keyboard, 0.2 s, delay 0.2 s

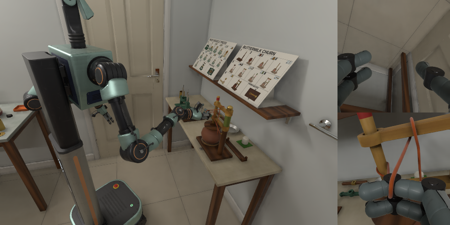R 265 488 896, 89 17 41, 38 18 -91, 50, tips 0 -87 139, 12 -21 107, -12 -20 111. L -447 697 1125, 29 93 23, -64 1 77, 54, tips 0 36 146, 12 -35 146, -12 -35 147. Base. Camera 758, 1 48 88, 100 -3 0

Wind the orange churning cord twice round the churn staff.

R> x36 thumb 0 28 9
